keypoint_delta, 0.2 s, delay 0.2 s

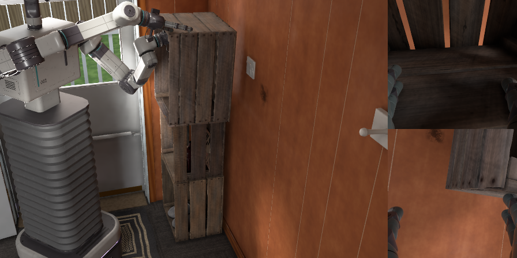R -59 495 1761, 83 35 44, -51 18 84, 126, tips 0 -75 146, 12 74 147, -12 74 147. L -10 560 1985, 91 -24 35, -37 -7 92, 126, tips 0 75 145, 12 -74 147, -12 -75 146. Camera 1947, 0 48 88, 100 0 0

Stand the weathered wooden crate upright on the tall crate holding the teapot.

R500495604502494515490493507t500500500i500501500m500500500 L495482607501501493497496510t500500500m500508503
